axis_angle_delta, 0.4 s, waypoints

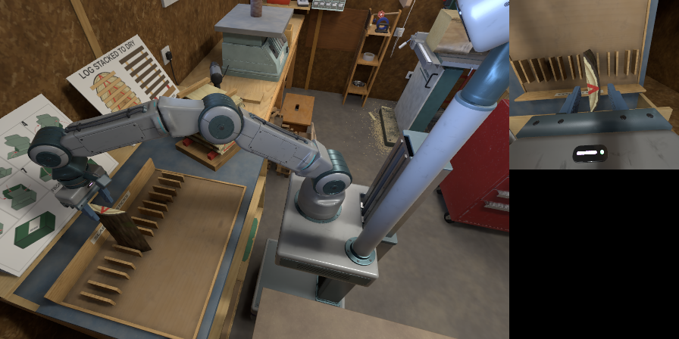R 666 270 264, -1 0 -100, 0 100 0, 50. Base. Camera 173 547 844, 14 -66 -73, -97 -23 2

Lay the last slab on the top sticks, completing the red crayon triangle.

position: 0.0 -0.1 -2.9; rotation: 0.37 -0.86 -0.35 0.1
base: 0.0 0.0 0.0
